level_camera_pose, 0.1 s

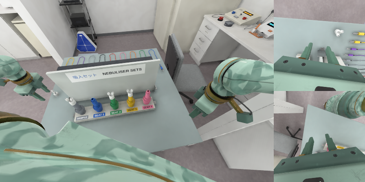R 240 387 171, 0 100 1, -77 0 -64, 40. L -519 486 314, 0 100 0, -2 0 100, 46. Base. Head 20 55. Camera 618, 0 82 57, 100 0 0
R560597293500600501423500436040 L370621329500600500498500600046 B500500500 E500500

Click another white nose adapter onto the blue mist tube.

L363626340500600500503500600046
